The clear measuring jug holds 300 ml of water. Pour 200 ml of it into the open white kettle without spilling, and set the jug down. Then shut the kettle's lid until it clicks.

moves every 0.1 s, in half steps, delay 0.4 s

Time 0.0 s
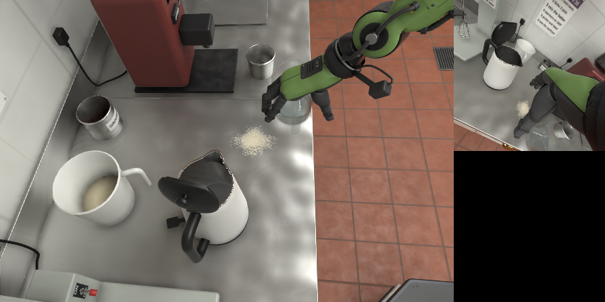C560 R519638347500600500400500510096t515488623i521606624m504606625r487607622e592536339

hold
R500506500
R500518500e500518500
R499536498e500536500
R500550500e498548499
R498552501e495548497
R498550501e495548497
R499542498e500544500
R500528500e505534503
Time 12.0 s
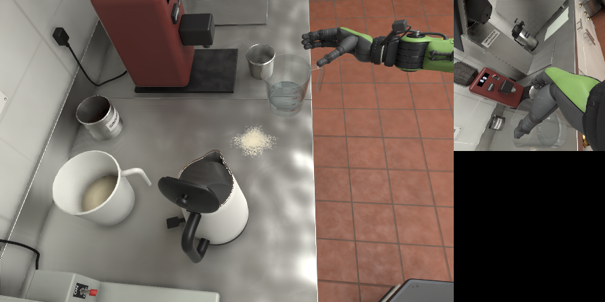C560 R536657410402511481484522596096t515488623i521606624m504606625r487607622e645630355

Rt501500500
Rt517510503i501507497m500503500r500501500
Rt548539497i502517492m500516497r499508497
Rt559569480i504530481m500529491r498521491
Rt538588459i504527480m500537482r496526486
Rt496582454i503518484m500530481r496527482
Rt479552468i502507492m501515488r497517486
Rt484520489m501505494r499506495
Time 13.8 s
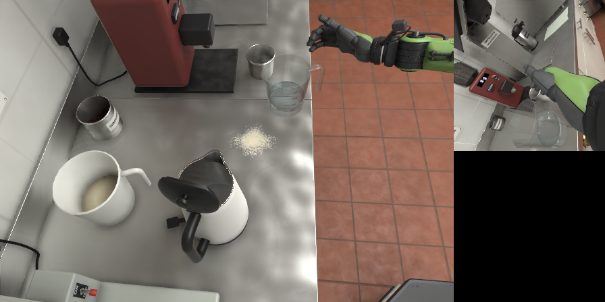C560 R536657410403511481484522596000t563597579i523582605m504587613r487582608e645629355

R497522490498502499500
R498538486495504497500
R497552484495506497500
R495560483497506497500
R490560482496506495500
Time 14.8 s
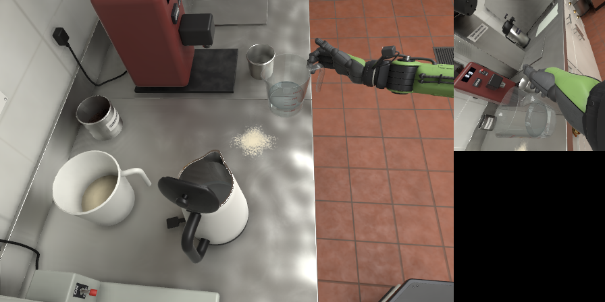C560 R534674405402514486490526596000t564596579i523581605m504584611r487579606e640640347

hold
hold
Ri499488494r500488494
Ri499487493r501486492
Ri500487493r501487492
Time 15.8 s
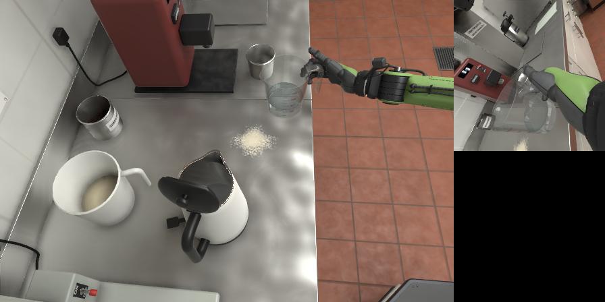C560 R530676402402514487491526596000t564596579i523565596m504585611r488562595e637643345

Ri500494489r500494489
Ri500494489r500500501
Ri500495489
Ri500501500m500493495r500500499
R500500500t499501500i500500499m500492494r500500499
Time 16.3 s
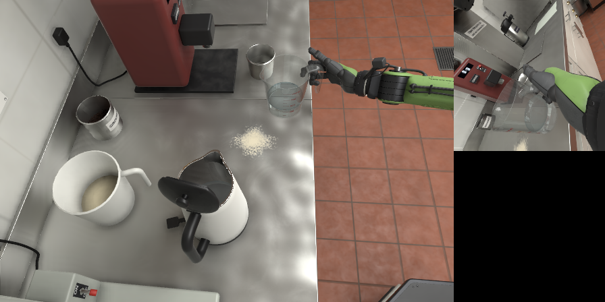C560 R530676402402514487491526596000t564596579i522553579m504585611r488550579e637643345

Rt497502500i500500499m500491495r500499498
R499500498t495502499i500500498m500493496r500499498
Rt495502499i500500498m500492496r500499497
Rt495502499i500500498m501492495r500499497
Rt496502499i500500497r500499497
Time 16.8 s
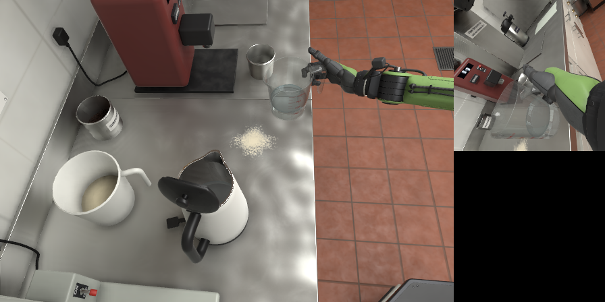C560 R530676402402514487491526596000t563596579i522550572m504577606r488550579e637643345

Ri500500497m500496497r500499497
Rt497501500i500500497m500496497r500499497
Ri500500497m500496497r500499497
Rt499500500i500500497m500496497r500499497
Rt503499500m500497497
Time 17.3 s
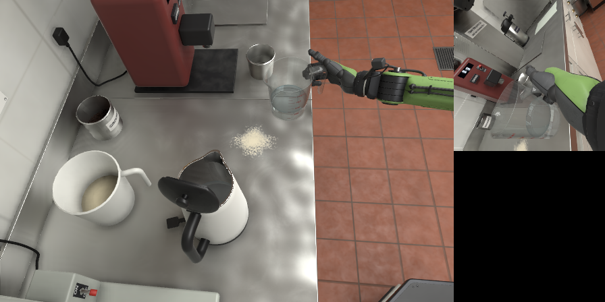C560 R530676402402514487491526596000t556599578i522550568m505567599r488549574e637643345

R500496500t506498501r500500498
R500484500501498502500t508497502m500498497r500500498
R498468501501496504500t507497502i500500498m500498497
R496452495500494508500t504498501r500500498
R492440488499492511500m500497496
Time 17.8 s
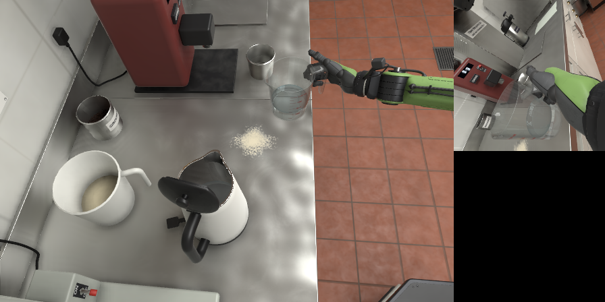C560 R530676402402514487491526596000t559598579i522550566m505562595r488548571e637643345

R488436483499490511500m500497496r500500498
R485438479500488513500t499500500i501500498m500497496r500500498
R487450479499490511500t498501500m500497496
R490462482499492509500t497501499i501501496m500498496r500500497
R495478489t496502499m500498496r500500497
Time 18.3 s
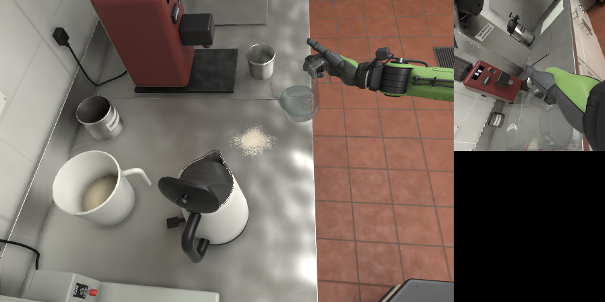C560 R528664400402507481483525595000t565596580i522549567m505559589r488548568e640639348

Rm500498496
Rt495502499m500498496r500500497
R502496499498500501500t495502499i500500497m500498496
Rm500499496r500500498
Rt497501499m500499496r500500498
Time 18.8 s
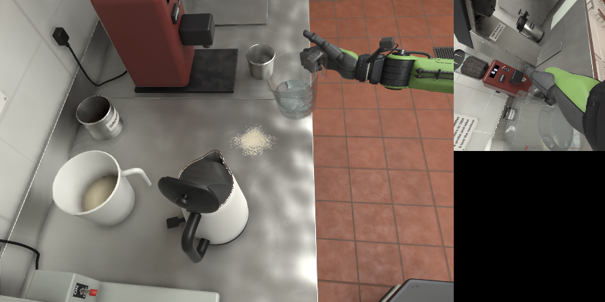C560 R525656397403501476476524594000t560598579i523548565m505555583r488548564e640637350

Ri500501497m500499496r500500498
Rm500499496r500500497
R503496495m500499496
Ri501501496m500499496
Rm500500497r500500497
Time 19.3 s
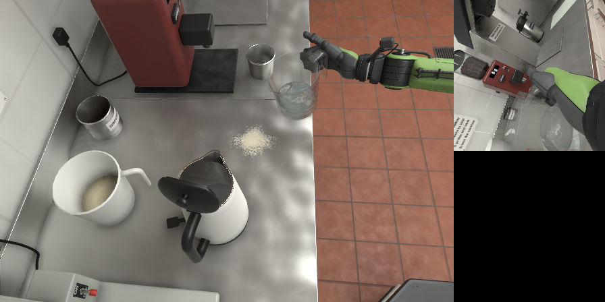C560 R525656397403500476476524594000t555600578i522547565m505553577r488548561e640637350

Rm500500497
Rt502500501m500500497
Rt504498501m500500497r500501497
Rt506497502m500500497
Rt507496501m500500497
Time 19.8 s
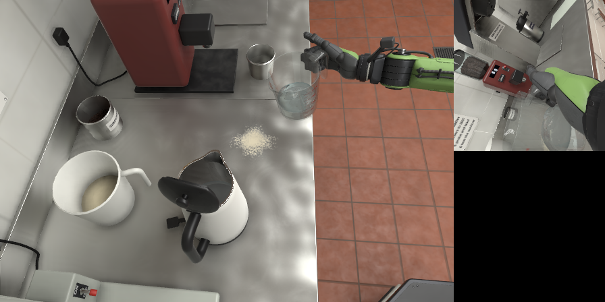C560 R526656397403500475476524594000t554600578i523547564m505553570r488546559e641637350

Rt506497501i500501497m500500497r499501497
Rm500500497
Rm500500497
Rm500500497r500501497
Rm500500497
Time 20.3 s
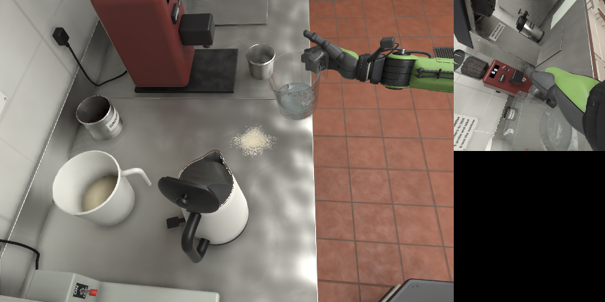C560 R526656397403500475476524594000t562596579i523547564m505552567r488546557e641637350

Rm500500497
Rm500500497r500501497
Rm500501497
Rm500501497
Rm500501497r500501497
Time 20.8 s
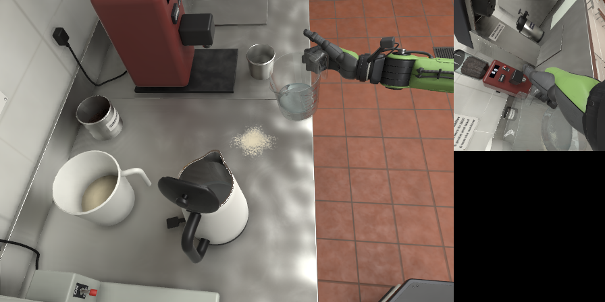C560 R526656397403500475476524594000t564595580i522546564m505550564r487545556e640637350

Ri501501496m500501497
Rm500501497
R501496496m500501497
R493490492m500501497r500501497
R485484484501500502500m500501497
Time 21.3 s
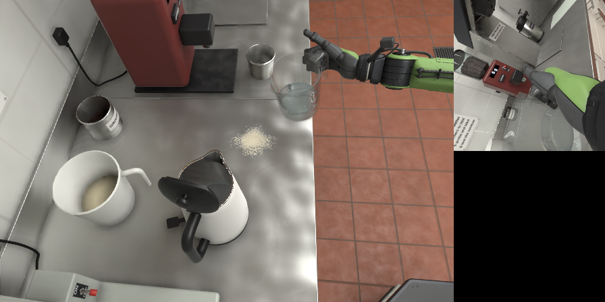C560 R526656397403500475476524594000t564595580i522546563m505549562r488544554e640637350

R473476473501500504500m500501497
R462468466501502504500m500501497
R456458457501502504500m500501497
R451452450503502503500m500501497r500501497
R450448446503504503500
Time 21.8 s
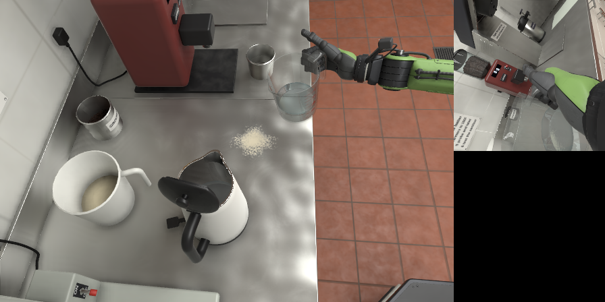C560 R522653394403499476476523594000t564595580i523546563m505548560r488544553e639638349

R452448446502504501500
R453446443504504501500m500501497
R455446441506504498500
R458448438508504493500i500501496
R459450435509504489500
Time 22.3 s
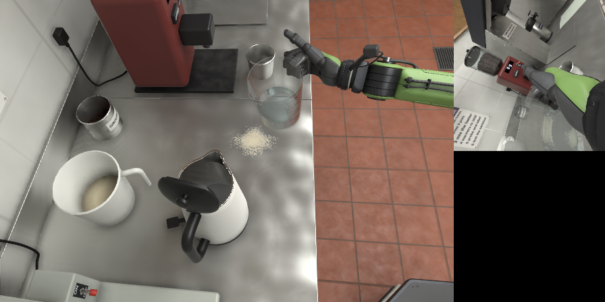C560 R509641382402497479479519596000t564595579i522546563m505547559r488544552e630642344

R462452432512502486500m500501497
R466456431515500481500
R472464435518500476500m500501497r500501497
R476472442518498476500
R480480450518494476500
